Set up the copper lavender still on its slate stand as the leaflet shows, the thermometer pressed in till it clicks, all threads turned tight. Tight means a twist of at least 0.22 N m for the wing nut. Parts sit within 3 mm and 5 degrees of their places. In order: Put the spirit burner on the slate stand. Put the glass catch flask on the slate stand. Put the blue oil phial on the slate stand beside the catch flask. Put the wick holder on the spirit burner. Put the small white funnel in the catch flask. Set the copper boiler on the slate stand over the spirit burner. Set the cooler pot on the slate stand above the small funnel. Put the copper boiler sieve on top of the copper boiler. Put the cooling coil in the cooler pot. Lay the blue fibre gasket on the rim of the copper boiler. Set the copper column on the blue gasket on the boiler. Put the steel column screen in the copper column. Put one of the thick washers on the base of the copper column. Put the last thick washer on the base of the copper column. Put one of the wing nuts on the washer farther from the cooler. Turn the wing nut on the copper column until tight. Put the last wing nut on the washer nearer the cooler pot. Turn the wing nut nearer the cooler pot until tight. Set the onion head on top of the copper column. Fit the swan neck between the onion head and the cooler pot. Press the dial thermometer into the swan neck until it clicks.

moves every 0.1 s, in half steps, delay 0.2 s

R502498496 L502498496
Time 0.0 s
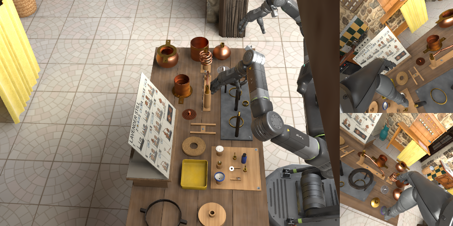C548 R589824677500600500401500511096t515488623i521606624m504606625r487607622l472604602e668829686 L548827578500600500599500489096t515512623i521394624m504394625r487393622l472396602e579799498

hold
Li501500500r500511501l500502501
Li502500500m501500500r500542494l502524507
R503496499 Lm502500500r502564467l506554496
Li502500500r503552448l507562468
Lr502525453l504539454
Ll501512464
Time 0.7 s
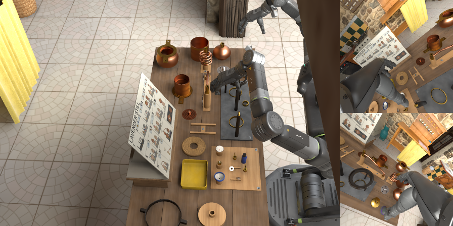C548 R589824677501600500401501511096t515488623i521606624m504606625r487607622l472604602e668829686 L548827578500600500599500489096t515512623i523394624m506394625r489456592l477449599e579799498

Ll500500483
Lr500499497
Lr500500498
Ri501500500r500489501l500498501 Lr500500499l501500498
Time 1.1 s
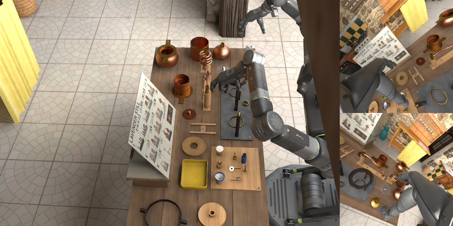C548 R589824677500600500401501511096t515488623i521606624m504606625r487607622l472604602e668829686 L548827578500600500599500489096t515512623i524395624m506394625r490460568l478461562e579799498

Ri502500500m501500500r500458494l502476507
Rm502500500r502436467l506446496
Rm502500500r503448447l507438468
Ri501500500r502475456l504461454
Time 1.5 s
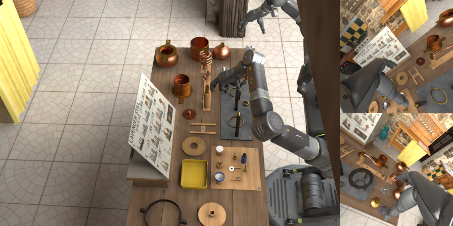C548 R589824677501600500401501511096t515488623i522605624m504606625r487579621l473591608e668829686 L548827578500600500599500489096t515512623i524395624m506394625r490460566l479461560e579799498

Rl502488462
hold
Rr500501495l501500494
R501498498l500500498
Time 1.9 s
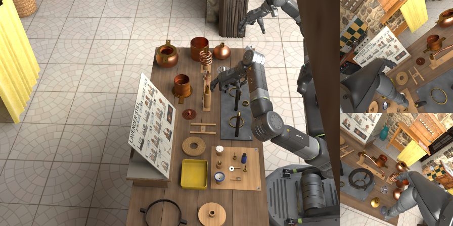C548 R589824677500600500401501511096t515488623i524605624m506606625r490539571l479539562e668829686 L548827578500600500599500489096t515512623i524395624m506394625r490460566l479461559e579799498

R498504504499500502500
R494514511496500503500
R489528521495500502500e496532507
R483540527493500501500e494540508
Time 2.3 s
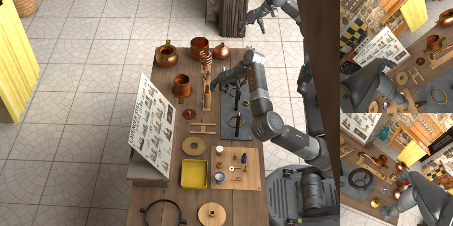C548 R589825678500600499401500511096t515488623i524605624m506606625r490540567l478539560e667831687 L548827578500600500599500489096t515512623i524395624m506394625r490460566l479461559e579799498

R474550527492500503500e486548509
R463560523491498504500e477558510
R452566518492494503500
R440570507494490503500e452564506
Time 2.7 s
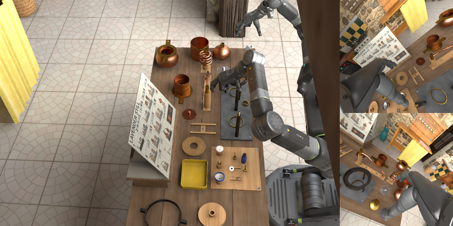C548 R583837684498600492401499511096t515488623i524605624m506606625r490540567l478539560e665841688 L548827578500600500599500489096t515512623i524395624m506394625r490460566l479461559e579799498

R431574493495488502500e440566502
R419568478498484504500e431558498
R417560465504482502500e431542493
R416550454505480503500e430532491
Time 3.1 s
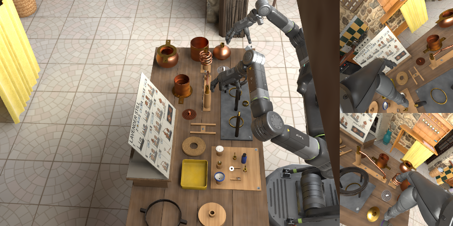C548 R571850684498599488400498503096t515488623i524605624m506606625r490540567l478539560e654853689 L548827578500600500599500489096t515512623i524395624m506394625r490460566l479461559e579799498

R420540446508480502500e434522488
R426530443510480503500e435514486
R435522443512480504500e442508485 L503496499
R449514451510484503500e453504487
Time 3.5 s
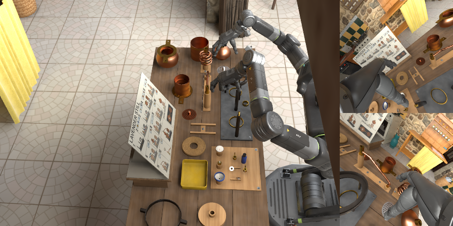C548 R553861675498600492401498489096t515488623i524605624m506606625r490540567l478539560e638858686 L548827578500600500599500489096t515512623i524395624m506394625r490460566l479461559e579799498

R461506462507488504500e465502489
R475502474505492503500e475500491
R488500485504496502500
hold
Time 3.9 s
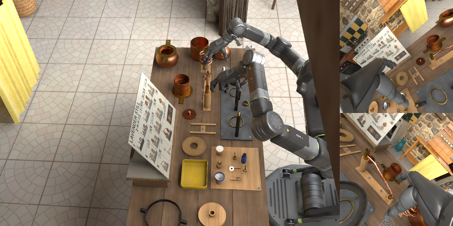C548 R542864666497600498403497477096t515488623i524605624m506606625r490540567l478539560e630859684 L548827578500600500599500489096t515512623i524395624m506394625r490460566l479461559e579798498

hold
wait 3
R505494496
hold
hold
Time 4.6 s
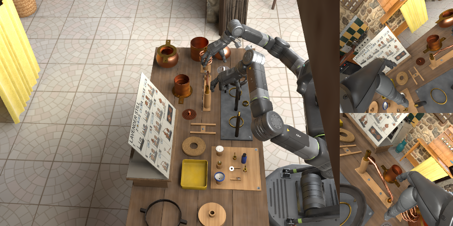C548 R542864665497600499403497477096t515488623i524605624m506606625r490540567l478539560e630859684 L548827578500600500599500489096t515512623i524395624m506394625r490460566l479461559e579798498

hold
R501496498t500504501i500493501m500496500 L499504488t500496501i500507501m500504500
Rt500510501i500487501m500490500 L495510475t500490501i500513501m500510500
Rt500511501i500486501m500488500 L488520453t500489501i500514501m500512500
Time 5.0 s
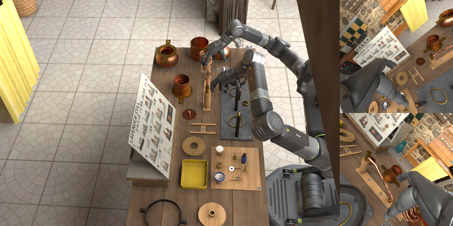C548 R542864665497600499403497477096t515488623i524604625m506606625r490540567l478539560e630859684 L548827577500600500599500489096t515512623i524396625m506394625r490460566l479461559e579799497

Rt500512500i500488500m500488500 L482528436502502501500t500488500i500512500m500512500
Rt500512500i500489500m500488500 L477538420502504501500t500488500i500511500m500512500
Rt500513500i500489500m500488500 L475546410500506500500t500487500i500511500m500512500e493536410
Rt500513500i500496500m500488500 L473548405499506502500t500493500i500504500m500512500
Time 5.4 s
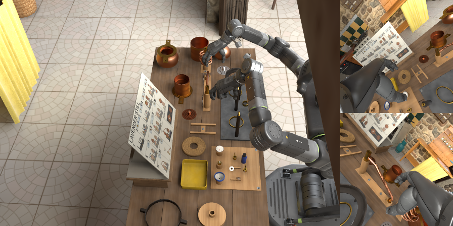C548 R542864664497600499403497477070t515503624i524587626m506591625r490540567l478539560e630859684 L544834566500600501599501488070t515497624i524413626m506410625r490460566l479461559e577804484

Rt500505500i500495500m500495500 L473546405499506502500t500495500i500504500m500505500
Rt500503500m500495500 L473548405500506500500t500496500m500504500
Rt500501500i500498500m500498500r500500499 L473548405500506500500
Rt500512499i500494499m500493499r500500497l501500498 L473546405501506503500t500497500i500502500m500503500r500500499e525548414
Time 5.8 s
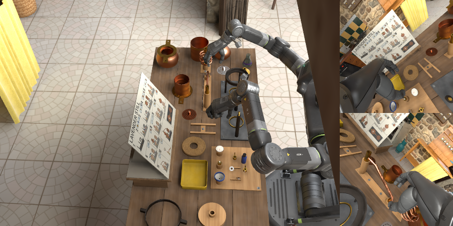C548 R542864664497600499403497477051t515513624i524579626m506580625r490540567l478539560e630858684 L538844546499600500599501483053t515488624i524420626m506419625r490460566l479461559e577813465

Rt499500500i500499500m500499500r500500499l501500500 L472546404501506503500t500491499i500506499m500506499r500499498l500499498e532546417
Rt500509499i500495499m500495499r500500499l500500499 L472548404500506500500t500499500i500500499m501500500r500499500l500499500e535550421
Rt500496500i500502500m500502500r500500501l500500501 L473548405500508500500i500499500r500500501e539552430
L473548405501508503500r500500501e544546433
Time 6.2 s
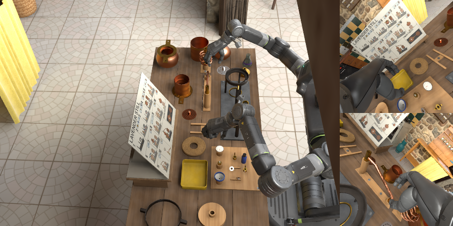C548 R542864664497600499403497477040t515520624i524575625m506575625r490540565l479539559e630859684 L531856524498600501598502478044t515482624i524423625m506423625r490459565l478461559e584823447

L473548405501506503500
L473544409499504502500
L474544412500504500500
L478536425
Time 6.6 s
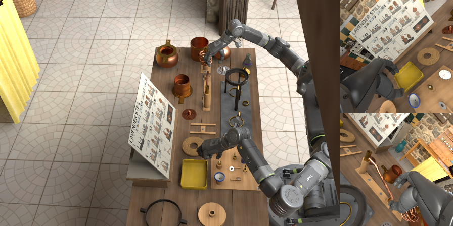C548 R542864664497600499403497477046t515516624i524577625m506578625r490540566l479539560e630859684 L526865507497600501596503474048t515485624i524421625m507421625r490460566l478460559e593833434

L484528440502502501500
R503498499 L489518460
L495512475
hold
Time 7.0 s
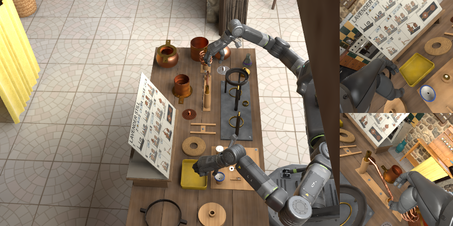C548 R542864664497600499403497477046t515516624i524577625m506578625r490540566l479539560e630859684 L522871494497600502596503472048t515485624i524421625m507421625r490460566l478460559e599838429

hold
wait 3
L503496499
hold
L503496499
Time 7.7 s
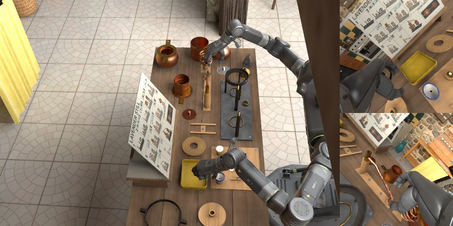C548 R542864664497600499403497477046t515516624i524577625m506578625r490540566l479539560e630859684 L522872493497600502596503472048t515485624i524421625m507421625r490460566l478460559e600839428

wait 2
B497500496
B490498483
B480497466
L508492502 B471497451
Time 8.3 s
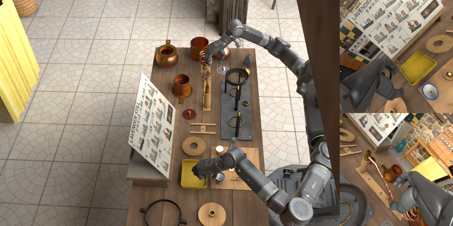C548 R545864667497600499402497478046t515516624i524577625m506578625r490540566l479539560e634859685 L522873495497600502595503470048t515485624i524421625m507421625r490460566l478460559e599839430

B464496441
B462496436
B464496438
B469496447
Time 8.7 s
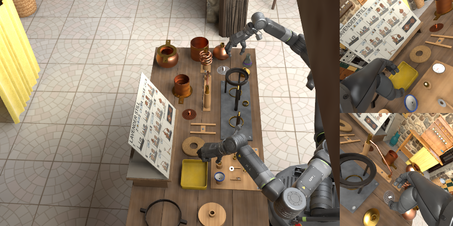C548 R588864688496600500400496498046t515516624i524577625m506578625r490540566l479539560e673859688 L532871525497600502588504452048t515485624i524421625m507421625r490460566l478460559e595839443

B476497460
B485498475
hold
L496500498500500500500
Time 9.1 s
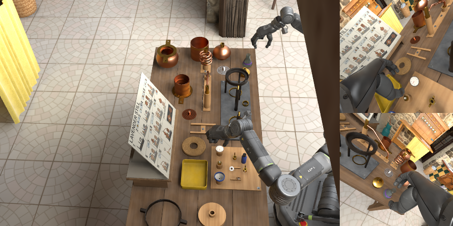C548 R612864696496600500400496508046t515516624i524577625m506578625r490540566l479539560e701859687 L539871540497600502582504444048t515485624i524421625m507421625r490460566l478460559e592839454

hold
L503498499
hold
hold
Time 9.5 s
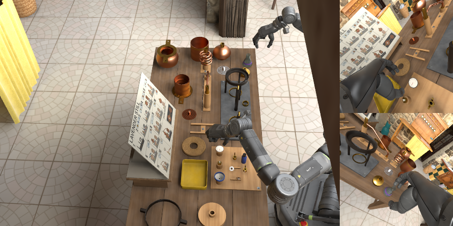C548 R611864696497600500400497508046t515516624i524577625m506578625r490540566l479539560e701859687 L538872540498600502582503444048t515485624i524421625m507421625r490460566l478460559e592839454

hold
hold
hold
hold
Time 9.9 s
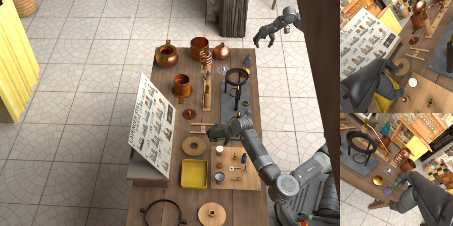C548 R611864696497600500400497508046t515516624i524577625m506578625r490540566l479539560e701859687 L538872539497600502582504444048t515485624i524421625m507421625r490460566l478460559e593839454

R495502493
R485508485
R471520473
R456530463
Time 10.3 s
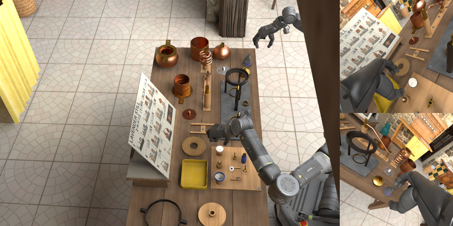C548 R610865695497600500400497508046t515516624i524577625m506578625r490540566l479539560e700859687 L539872539497600502582504444048t515485624i524421625m507421625r490460566l478460559e593839454

R443542454
R435552452
R435560461
R440562473
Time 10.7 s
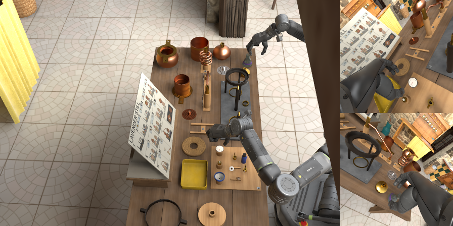C548 R598874687497600500400497508046t515516624i524577625m506578625r490540566l479539560e692864685 L538872539497600502583503444048t515485624i524421625m507421625r490460566l478460559e593839454

R455556490
R472548506
R485532510
R493520510
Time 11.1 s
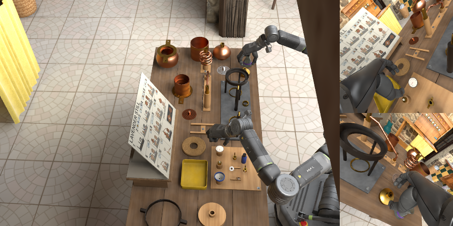C548 R588886684497600500400497508046t515516624i524577625m506578625r490540566l479539560e685869683 L538872539497600502582503444048t515485624i524421625m507421625r490460566l478460559e593839454

R498508504
hold
hold
hold
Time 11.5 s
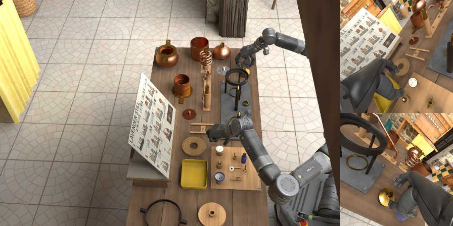C548 R587889685497600500400497508046t515516624i524577625m506578625r490540566l479539560e685871682 L538872539497600502582504444048t515485624i524421625m507421625r490460566l478460559e593839453

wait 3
R502498501
hold
R502498501
hold
hold
R502506501t500503500i500498500m500498500
R502516501t500505500i500496500m500496500
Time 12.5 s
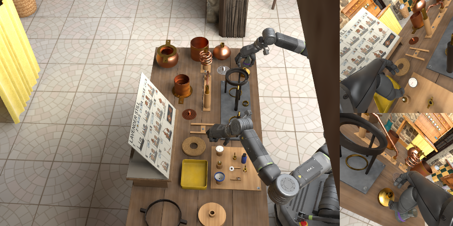C548 R587889685497600500400497508046t515516624i524577625m506578625r490540566l479539560e685871682 L538872539497600502582503444048t515485624i524421625m507421625r490460566l478460559e593839453

R502526501i500496500
R503530499t500504500i500496500m500496500
R503524499t500503500i500496500m500496500
R501514498t500503500i500496500m500496500
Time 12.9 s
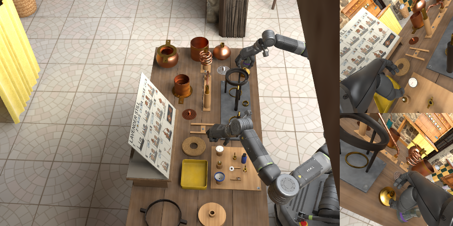C548 R587895686497600500400497508036t515521624i524573625m506573625r490540566l479539560e686873682 L538872539497600502582503444048t515485624i524421625m507421625r490460566l478460559e593839453

R500504500t500503500i500496500m500496500
Rt500503500i500496500m500496500
Rt500503500i500496500m500496500
Rt500503500i500496500m500496500
